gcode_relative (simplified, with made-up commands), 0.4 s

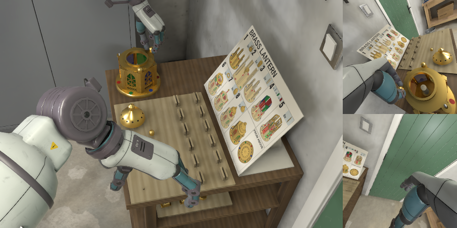R 491 -488 428, 0 -1 -100, 90 -44 0, 119, tips 21 -14 152, 30 130 154, 6 130 155. L 706 253 138, 0 0 -100, -60 80 0, 1, tips 25 -43 153, 26 -74 155, 9 -54 83. Base. Camera 382 -878 1109, 22 62 -75, 95 -32 2

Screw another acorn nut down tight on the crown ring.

T2 G91 G1 X0.4 Y-0.8 Z0.5 A0.0 B-0.1 C-22.2 S0.6
T2 M100 (thumb) -1.1 0.8 -0.3
T2 M100 (middle) 0.0 -1.1 -2.7
